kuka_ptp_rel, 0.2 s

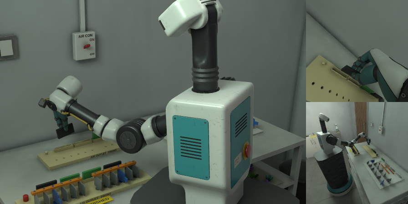R joints 58 -6 56 -30 -78 24, 702 -240 114, -5 -17 -98, 91 -42 3, 3, tips 15 36 124, 24 54 126, 6 55 125, -10 43 56, -22 42 51. Torso joints 278. Base. Camera -377 974 822, 46 -81 -35, -87 -50 2

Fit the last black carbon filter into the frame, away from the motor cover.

PTP_REL {A1 -0.15, A2 0.05, A3 0.40, A4 0.09, A5 -0.15, A6 -0.13}
GRIP(0.0)
SET_base({forward 6.3, left 11.3, turn_left -0.29})
